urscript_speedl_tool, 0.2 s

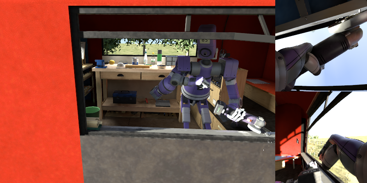R 482 297 1160, 84 54 7, 43 -57 -70, 0, tips 21 44 80, 18 48 125, 6 43 74, -10 40 66. L 706 436 1094, 24 -87 -44, 39 -33 86, 0, tips 19 -41 117, 23 -68 122, 4 -30 96, -7 -30 95. Base. Camera 1293, 0 28 96, 100 -1 0

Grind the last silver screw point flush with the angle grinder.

speedl(in_tool([0.000, 0.000, 0.000, 0.00, 0.00, 0.00]), a=5) # right
rq_move(255) # right
set_thumb([0.000, 0.000, 0.000]) # right
set_index([0.000, 0.000, 0.000]) # right
set_middle([0.000, 0.000, 0.000]) # right
set_ring([0.000, 0.000, 0.000]) # right
speedl(in_tool([0.000, -0.003, -0.003, 0.00, 0.00, 0.00]), a=5) # left
rq_move(255) # left
set_thumb([0.000, 0.000, 0.000]) # left
set_index([0.000, 0.000, 0.000]) # left
set_middle([0.000, 0.000, 0.000]) # left
set_ring([0.000, 0.000, 0.000]) # left
set_base([0.000, 0.000, 0.00])
